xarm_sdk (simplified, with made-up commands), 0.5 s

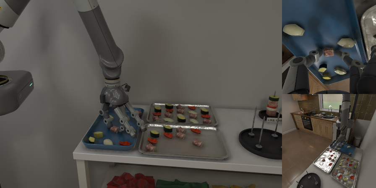R 479 49 29, 1 -1 -100, 69 -72 1, 38, tips 0 -32 176, 30 124 157, 0 29 178, -30 124 158. Base. Camera 455 -828 491, 14 93 -35, 99 -15 -1
arm.set_servo_cartesian([479.2, 49.2, 28.8, 179.2, 0.2, 43.6])
arm.set_gripper_position(212)
arm.move_thumb(0.0, -31.8, 176.1)
arm.move_index(30.3, 124.3, 156.7)
arm.move_middle(0.0, 29.5, 178.1)
arm.move_ring(-30.3, 124.0, 157.7)
base.move(0.0, 0.0, 0.0)

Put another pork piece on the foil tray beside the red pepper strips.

arm.set_servo_cartesian([479.0, 49.3, 28.7, 179.2, 0.1, 43.7])
arm.set_gripper_position(82)
arm.move_thumb(0.0, -24.2, 174.4)
arm.move_index(30.3, 121.3, 159.7)
arm.move_middle(0.0, 20.8, 176.4)
arm.move_ring(-30.3, 122.0, 159.7)
base.move(-0.2, 0.0, 0.0)
